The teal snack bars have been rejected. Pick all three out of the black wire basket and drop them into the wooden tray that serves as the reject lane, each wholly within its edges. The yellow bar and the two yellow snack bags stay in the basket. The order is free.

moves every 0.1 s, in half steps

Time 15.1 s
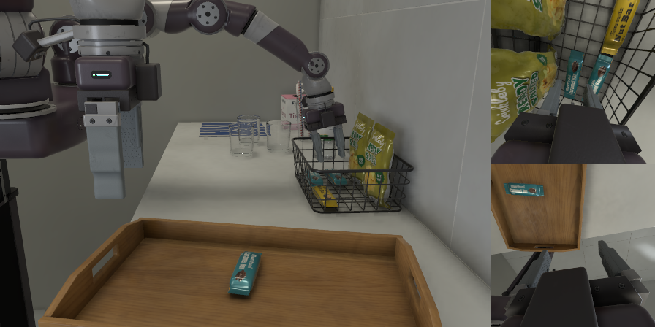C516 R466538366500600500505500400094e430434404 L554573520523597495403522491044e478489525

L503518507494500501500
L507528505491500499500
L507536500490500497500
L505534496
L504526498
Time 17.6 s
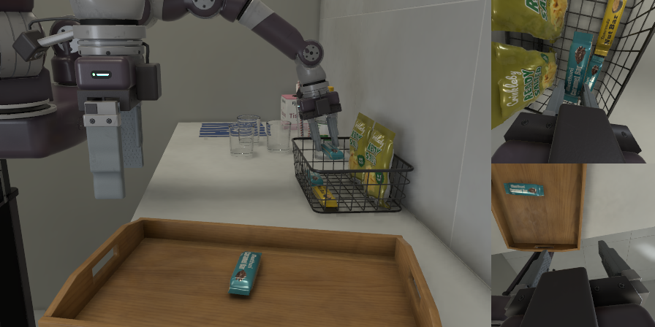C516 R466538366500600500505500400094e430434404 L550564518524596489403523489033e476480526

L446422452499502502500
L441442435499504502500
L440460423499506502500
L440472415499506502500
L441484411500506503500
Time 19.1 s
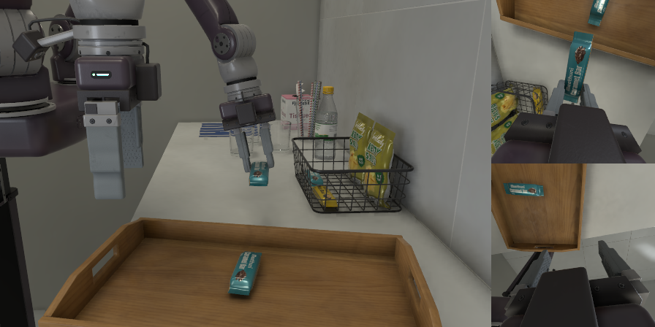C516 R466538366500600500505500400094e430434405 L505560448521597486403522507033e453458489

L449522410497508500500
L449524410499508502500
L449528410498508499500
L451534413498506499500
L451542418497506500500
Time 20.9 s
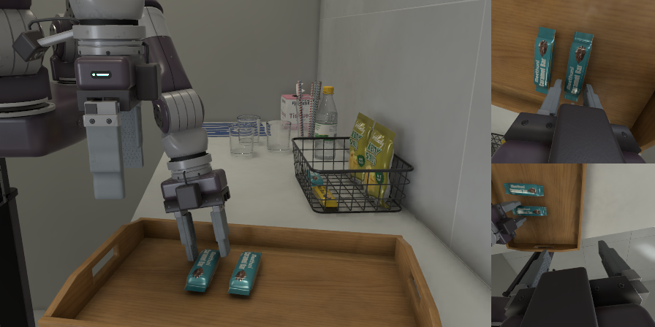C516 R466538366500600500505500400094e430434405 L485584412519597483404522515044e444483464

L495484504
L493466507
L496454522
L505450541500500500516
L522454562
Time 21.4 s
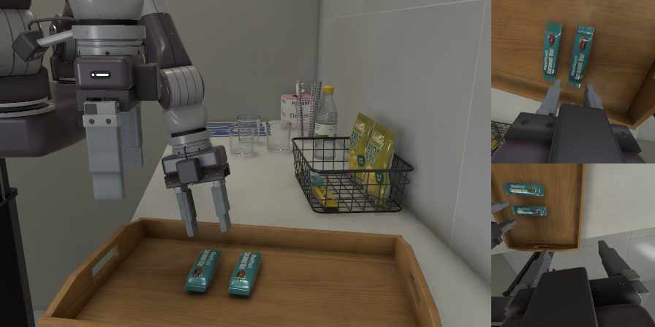C516 R466538366500600500505500400094e430434405 L486574418520596483404522515059e444474467

L535460582
L542468592
L546472597
L548476598503498502500
L547478600505494503500
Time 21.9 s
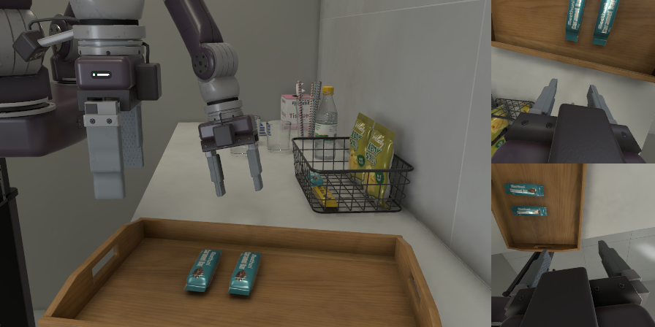C516 R466538366500600500505500400094e430434405 L497567440519597483404522515060e450462482

L548480598504494505500
L548482598502494504500
L549482599503494502500
L549484599505494503500
L549484599505494503500
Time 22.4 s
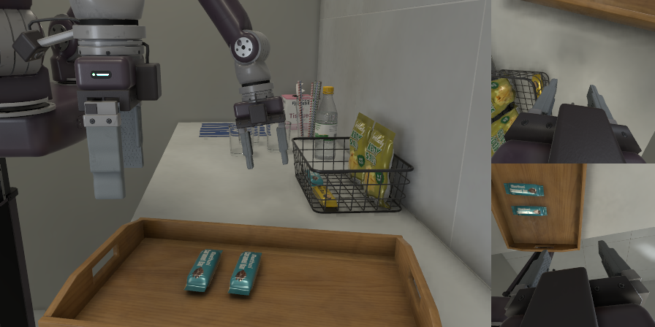C516 R466538366500600500505500400094e430434405 L512562469516598487402517510060e458459497

L549484599503492502500
L549486599503492502500
L549488597503494502500
L549490599503494502500
L551492600502494504500
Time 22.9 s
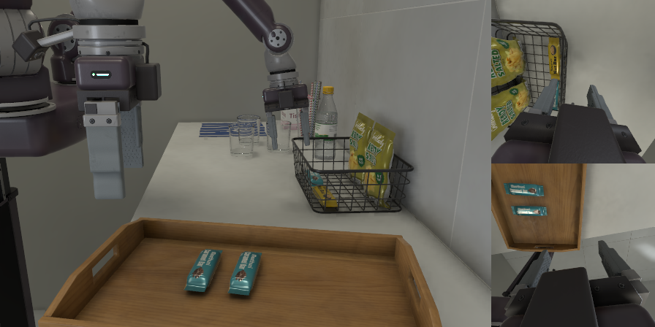C516 R466538366500600500505500400094e430434405 L527559495513599490401514504060e465460511

L551498600504494505500
L551504598505494503500
L552514596503494502500
L549526587502494501500
L540544568503496500500
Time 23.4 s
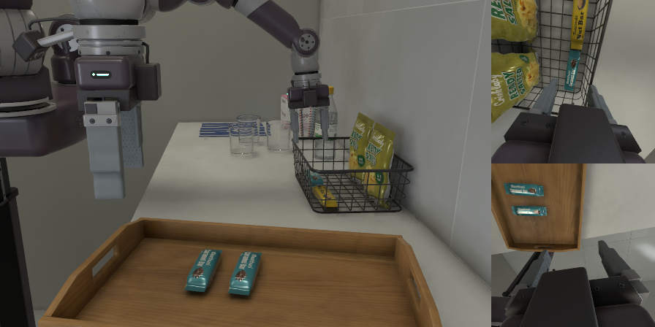C516 R466538366500600500505500400094e430434404 L540562517510599492401510500060e473473524

L529554545
L516552522
L507540507
L502520501
hold
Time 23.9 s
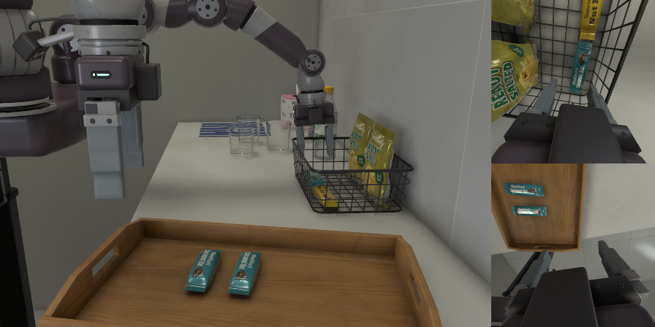C516 R466538366500600500505500400094e430434405 L545573523510599493401510500060e477485527

hold
hold
L499510502
L500522500500498500500
L501534498499498502500
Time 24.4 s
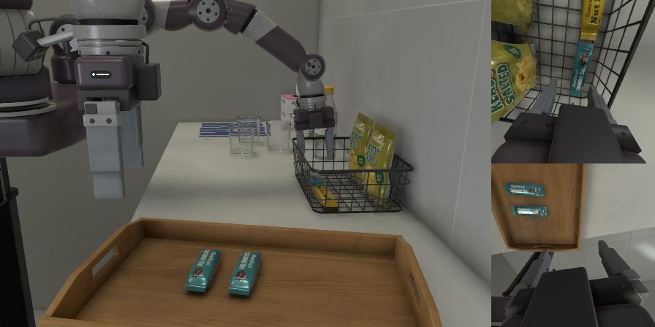C516 R466538366500600500505500400094e430434405 L545576523511599493401510499060e478487527

L501540498
L500536500
L498528499
L498524499
L500520500
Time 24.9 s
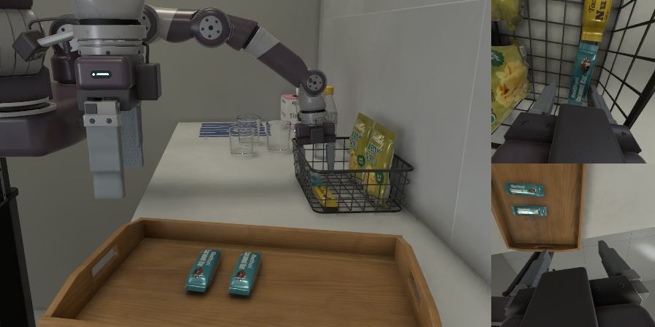C516 R466538366500600500505500400094e430434405 L546585522510599493400510499060e479496527

hold
hold
L497498500
hold
L497500500500500500494
hold
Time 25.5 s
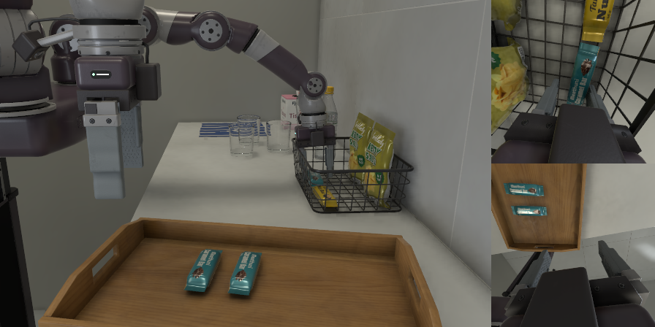C516 R466538366500600500505500400094e430434405 L546587522510599493400510499054e479498527

L496498502500500500494
hold
L499498502500500500494
L499498502
L497498500500500500494
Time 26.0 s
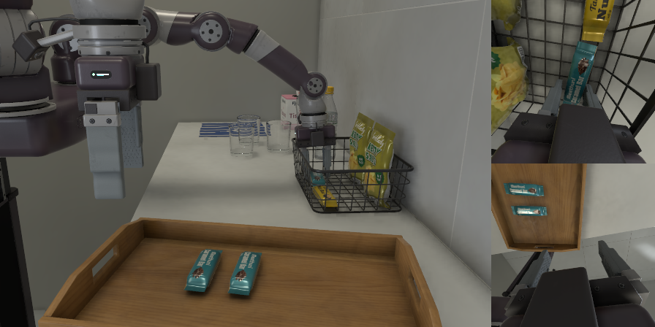C516 R466538366500600500505500400094e430434405 L546587522510599493400510499035e479498527

hold
L497498500500500500494
hold
L498498503500500500494
hold
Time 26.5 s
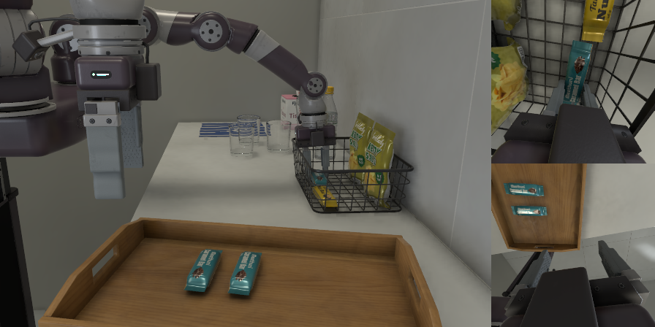C516 R466538366500600500505500400094e430434405 L546587522509599493400509499033e479499527

L497496500
L496482502
L495464504
L489440502
L482420497
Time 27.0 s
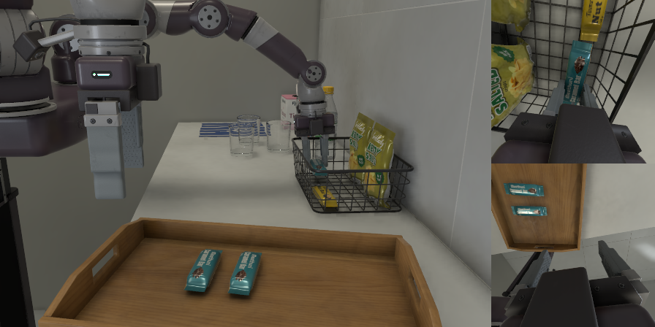C516 R466538366500600500505500400094e430434405 L545577522510599493401510499033e478491527

L472410480
L461414462
L450430442
L444448428
L441464418499502502500
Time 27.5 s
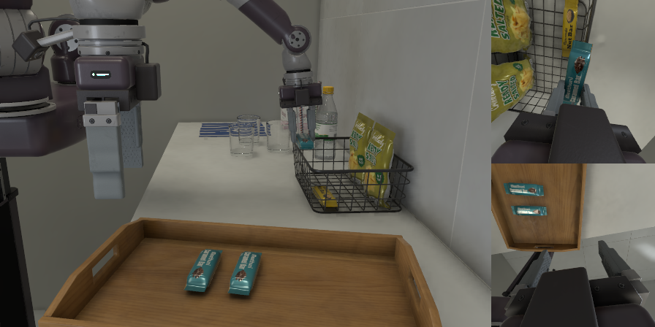C516 R466538366500600500505500400094e430434404 L533559508510599494401510499033e470467520

L438476414499504502500
L438488411499506502500
L438494411499506502500
L438500411499504502500
L439504410499504502500
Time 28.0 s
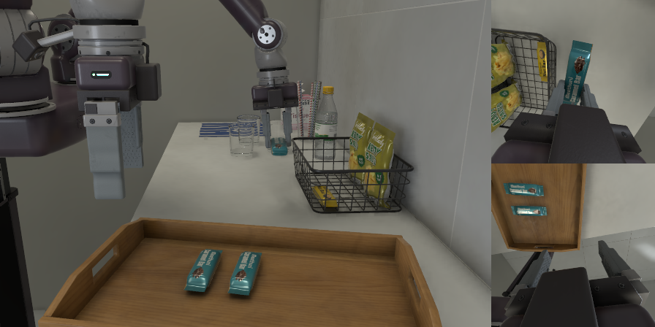C516 R466538366500600500505500400094e430434405 L516557484510599493401510503033e461458507

L441508411498506499500
L439510410498506499500
L439510410499504502500
L441510411499504502500
L439512410499506502500
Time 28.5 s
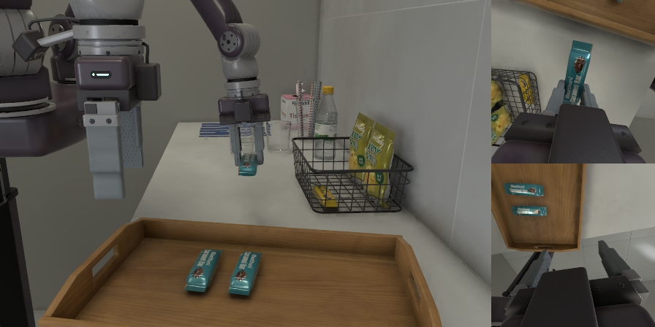C516 R466538366500600500505500400094e430434405 L500561459509599493401510508033e453457493

L438512411497506500500
L439514410497504500500
L441516411498504499500
L442518412498506499500
L441520414497506500500
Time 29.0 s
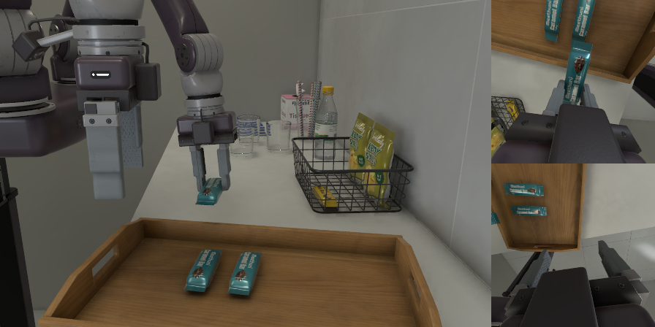C516 R466538366500600500505500400094e430434405 L484565435509599493401510512033e445461478

L440526413499504502500
L443532415499504502500
L447542420497504500500
L451550431498504499500
L465552453
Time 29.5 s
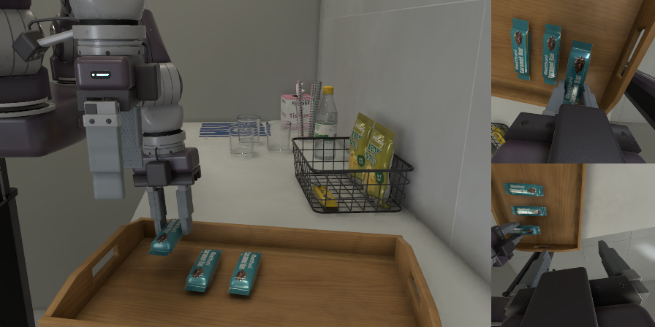C516 R466538366500600500505500400094e430434405 L470577414508599493402509516033e438474464

L480550473
Re501504498 L491540489e503528482
L496528499
L496514502
L497504500498500499511
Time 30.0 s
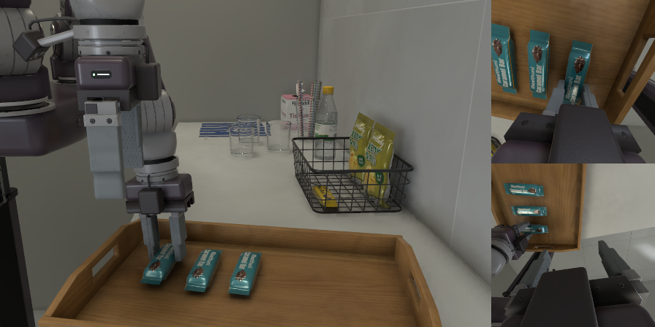C516 R466538366500600500505500400094e430434405 L468585412508599492402509516033e438481460

hold
hold
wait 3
L498484503
L497464505
L494442508
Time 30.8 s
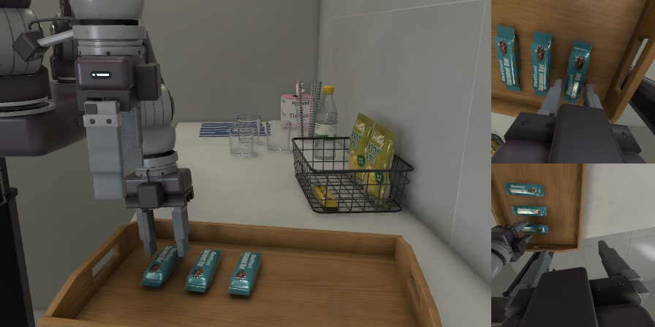C516 R466538366500600500505500400094e430434405 L468581412509599491402510516044e438478461

L493422513500500500540
L495408524502500501540
L498404533502500501540
L501410540500500500517
L503422541
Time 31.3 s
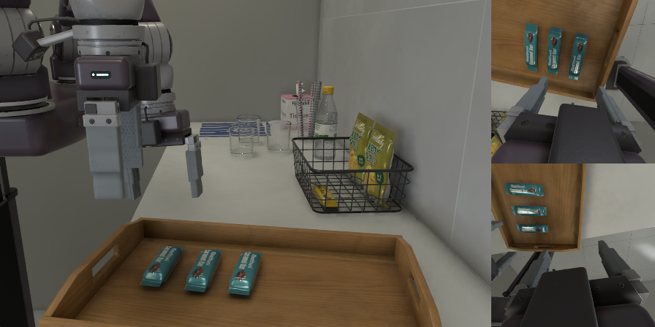C516 R466538366500600500505500400094e430434405 L467558418509599491402510516094e434459470

L503442534
L501462523
L501480513
L499494504502500501500
hold
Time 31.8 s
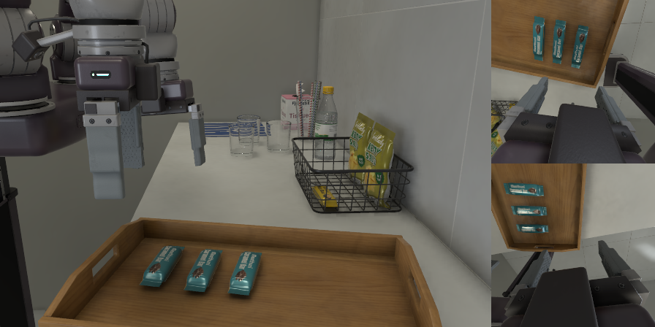C516 R466538366500600500505500400094e430434405 L468549423509599491402510516094e433452475

L498498503
hold
hold
hold
hold
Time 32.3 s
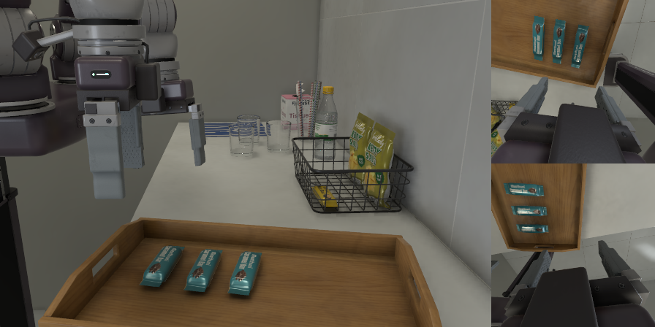C516 R466538366500600500505500400094e430434405 L468549424508599491402510516094e433452475

hold
hold
hold
hold
hold
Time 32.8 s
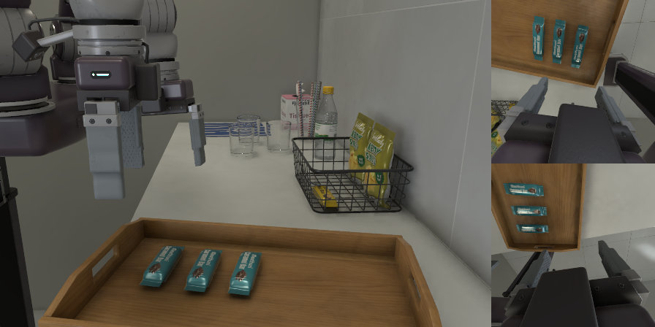C516 R466538366500600500505500400094e430434405 L468549424508599492402510516094e433452475

done
